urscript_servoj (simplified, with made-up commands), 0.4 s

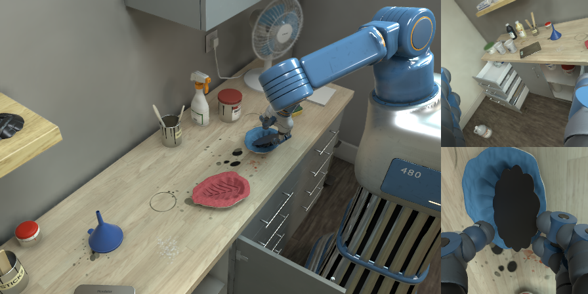R joints 31 85 -59 133 -29 -53 -75, 14 -467 86, -14 -28 -95, 35 88 -31, 38, tips 0 -31 116, 15 30 117, -15 30 117. L joints 3 11 -18 146 92 60 -100, 375 94 491, 51 -83 -23, -82 -39 -42, 115, tips 0 72 116, 15 -71 117, -15 -71 117. Torso joints 364. Camera 1006 -164 912, -67 -34 -66, -46 89 1
right: servoj([0.5356, 1.4871, -1.0293, 2.3131, -0.5135, -0.9300, -1.3123])
right: rq_move(169)
right: set_thumb([0.000, -0.031, 0.116])
right: set_index([0.015, 0.030, 0.117])
right: set_middle([-0.015, 0.030, 0.117])
left: servoj([0.0538, 0.1875, -0.3201, 2.5533, 1.5990, 1.0481, -1.7452])
left: rq_move(0)
left: set_thumb([0.000, 0.072, 0.116])
left: set_index([0.015, -0.071, 0.117])
left: set_middle([-0.015, -0.071, 0.117])
set_torso([0.364])

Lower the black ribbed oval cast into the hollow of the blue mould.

right: servoj([0.5655, 1.5072, -1.0171, 2.2598, -0.5191, -0.9124, -1.3027])
right: rq_move(168)
right: set_thumb([0.000, -0.031, 0.115])
